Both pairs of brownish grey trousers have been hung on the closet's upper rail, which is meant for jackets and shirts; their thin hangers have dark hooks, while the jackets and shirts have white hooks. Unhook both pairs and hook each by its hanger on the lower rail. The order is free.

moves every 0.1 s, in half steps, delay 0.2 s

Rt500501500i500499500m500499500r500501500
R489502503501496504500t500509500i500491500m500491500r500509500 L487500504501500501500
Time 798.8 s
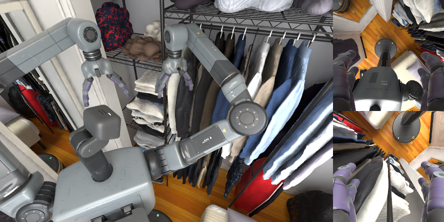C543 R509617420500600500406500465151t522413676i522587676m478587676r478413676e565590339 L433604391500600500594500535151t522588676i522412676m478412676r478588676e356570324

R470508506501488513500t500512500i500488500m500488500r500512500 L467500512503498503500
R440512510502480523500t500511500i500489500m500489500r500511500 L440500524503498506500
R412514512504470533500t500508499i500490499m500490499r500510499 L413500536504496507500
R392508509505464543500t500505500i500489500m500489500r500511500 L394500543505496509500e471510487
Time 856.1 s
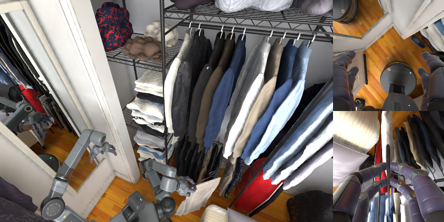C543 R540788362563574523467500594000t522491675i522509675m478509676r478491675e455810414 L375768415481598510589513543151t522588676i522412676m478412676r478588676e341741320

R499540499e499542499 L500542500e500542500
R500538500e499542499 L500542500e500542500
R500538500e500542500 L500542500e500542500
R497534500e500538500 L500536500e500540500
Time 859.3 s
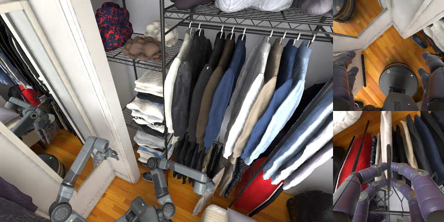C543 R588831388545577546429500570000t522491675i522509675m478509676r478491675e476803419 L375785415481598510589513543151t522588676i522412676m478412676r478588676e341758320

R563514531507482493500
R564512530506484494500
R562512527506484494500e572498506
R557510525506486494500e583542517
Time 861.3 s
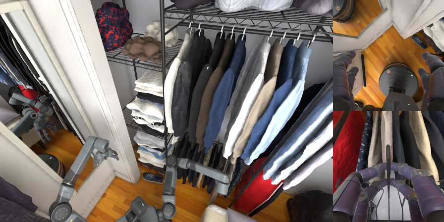C543 R618839402534572560412500548000t522491675i522509675m478509676r478491675e510809422 L375785415481598510589513543151t522588676i522412676m478412676r478588676e341758320

R533494540501492499500
R534492545501492499500
R533492546
R529492547503498497500
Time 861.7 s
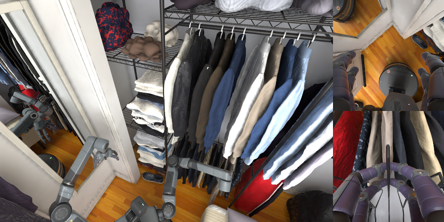C543 R624839409530573561410500544000t522491675i522509675m478509676r478491675e514809422 L375785415481598510589513543151t522588676i522412676m478412676r478588676e341758320

R522492543
R516490537
R515486533506500497500e503492497
R513482531e504488496
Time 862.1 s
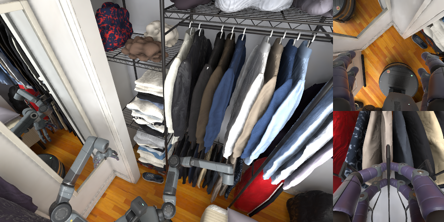C543 R630838419529573561409500542000t522491675i522509675m478509676r478491675e515810422 L375785415481598510589513543151t522588676i522412676m478412676r478588676e341758320

R514478529507500496500e500488497
R511472526509500495500e500488497
R507466519509500495500e502486496
R505462511511500495500e499484496
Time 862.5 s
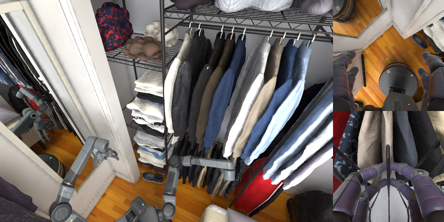C543 R633835426529572563409500542000t522491675i522509675m478509676r478491675e516808421 L375785415481598510589513543151t522588676i522412676m478412676r478588676e341758320

R503458506511500495500e499482496
R500458500511500495500e496480496
R493466487513500493500
R488476476511500495500
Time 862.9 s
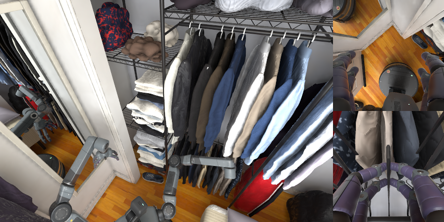C543 R634827429531568566409500542000t522491675i522509675m478509676r478491675e516804420 L375785415481598510589513543151t522588676i522412676m478412676r478588676e341758320

R486492474510500496500
R489506477507500496500
R491514479506500497500t500520490i500469483m500466479r500532479
R492516483
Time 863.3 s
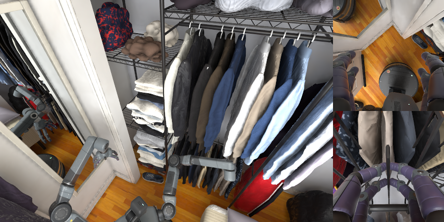C543 R632824425533564570409500542000t522491675i522509675m478509676r478491675e515803420 L375785415481598510589513543151t522588676i522412676m478412676r478588676e341758320

R492518486
R493518487501500499500
R496518490
R497516494503500500500
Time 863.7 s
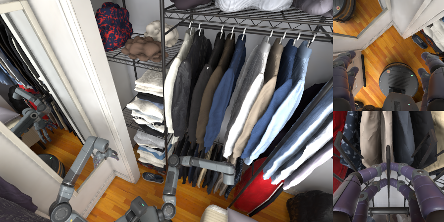C543 R630828421533564570409500542000t522491675i522509675m478509676r478491675e515805421 L375785415481598510589513543151t522588676i522412676m478412676r478588676e341758320

R497508497
hold
hold
R500498500499500499500t500516492i500476488m500474485r500525485
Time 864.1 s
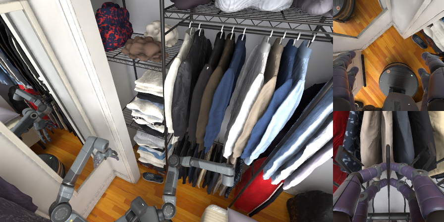C543 R630832420532565569409500542000t522491675i522509675m478509676r478491675e515806421 L375785415481598510589513543151t522588676i522412676m478412676r478588676e341758320

Rt500505498i500491497m500491496r500509496
Rt500499500i500501500m500501500r500499500
R500498500503500500500t500498500i500502500m500502500r500498500
Rt500497500i500503500m500503500r500498500
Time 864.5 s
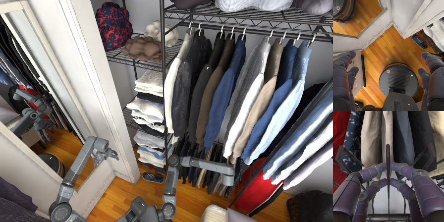C543 R630832420532566568409501542001t522490675i522510675m478509676r478490675e515806421 L375785415481598510589513543151t522588676i522412676m478412676r478588676e341758320

Rt500496500i500503500m500504500r500497500
R500500500t500491500i500509500m500511500r500491500
Rt500493500i500508500m500509500r500492500
Rm500506500r500494500
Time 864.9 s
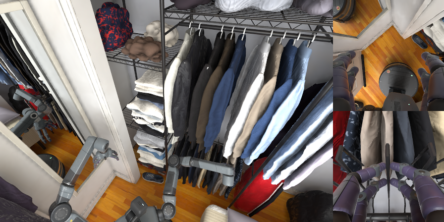C543 R630832420532565569409500542008t522486676i522513675m478513676r478487676e515806421 L375785415481598510589513543151t522588676i522412676m478412676r478588676e341758320

hold
hold
hold
hold
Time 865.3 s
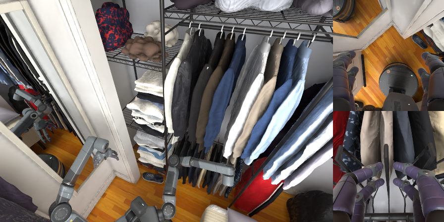C543 R630832420532565569409500542022t522480676i522521675m478520676r478480676e515806421 L374785415481598510589513543151t522588676i522412676m478412676r478588676e341758320

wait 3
R499500496
R492498483
R484494466e496490498
R478492454499500501500
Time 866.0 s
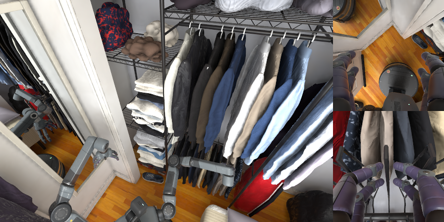C543 R629832419532565569409500542022t522480676i522521676m478520676r478479676e515806421 L375785415481598510589513543151t522588676i522412676m478412676r478588676e341758320

R477492450499502501500
R473490443500504500500
R469486436500506500500e507510502
R463478427499508501500e513516502
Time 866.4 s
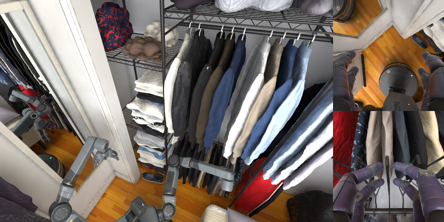C543 R624830408534565568410500544022t522480676i522521676m478520676r478479676e515804420 L375785415481598510589513543151t522588676i522412676m478412676r478588676e341758320

R458476421499512501500e507512502
R452472418500518500500e497500500
R449470424500520500500e486488500
R456474440500518500500e479474495
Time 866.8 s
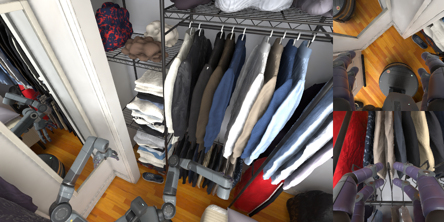C543 R615825391540565564415500553022t522480676i522521676m478520676r478479676e515806421 L375785415481598510589513543151t522588676i522412676m478412676r478588676e341758320

R468482458500514503500e475466494
R483490477499508501500e485478495
hold
hold
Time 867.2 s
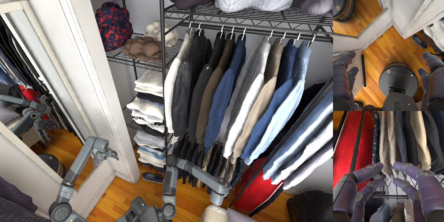C543 R608820381547565560421500561022t522480676i522521676m478520676r478479676e511801420 L374785415481598510589513543151t522588676i522412676m478412676r478588676e341758320

hold
hold
hold
hold
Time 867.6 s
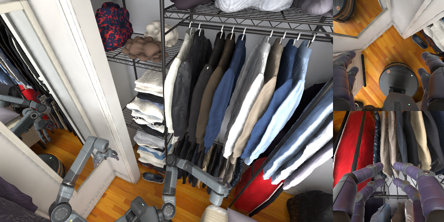C543 R608820381547565559421500561022t522480676i522521676m478520676r478479676e511801420 L374785415481598510589513543151t522588676i522412676m478412676r478588676e341757320

hold
hold
hold
hold
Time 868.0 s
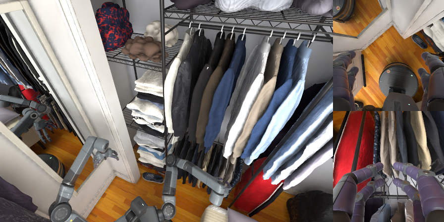C543 R608820381547566559421500561022t522480676i522521676m478520676r478479676e511801420 L375785415481598510589513543151t522588676i522412676m478412676r478588676e341757320

hold
hold
hold
hold
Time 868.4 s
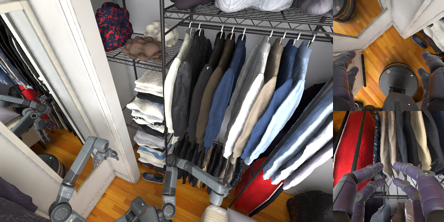C543 R608820381547566559421500561022t522480676i522521676m478520676r478479676e511801420 L375785415481598510589513543151t522588676i522412676m478412676r478588676e341757320

done
